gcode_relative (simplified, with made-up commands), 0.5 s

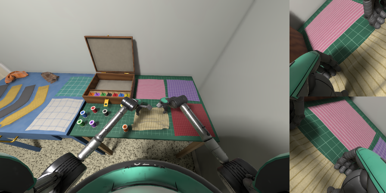R 473 -130 17, -8 4 -100, 97 25 -7, 39, tips 15 19 124, 21 74 125, 4 73 125, -13 75 122, -28 76 109. L 459 40 17, -8 -1 -100, -98 20 7, 42, tips 15 -19 125, 21 -77 125, 4 -75 125, -12 -75 122, -28 -77 109. Base. Head 0 48. Camera 90 0 612, 65 0 -76, 0 -100 0

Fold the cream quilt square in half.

T1 G91 G1 X15.5 Y-3.0 Z-0.3 A0.0 B0.0 C0.0 S43.5
T1 M100 (middle) 0.4 1.4 0.2
T2 G91 G1 X18.4 Y-3.4 Z0.3 A0.1 B-0.1 C-1.0 S44.4
T2 M100 (index) 0.5 1.2 -0.6
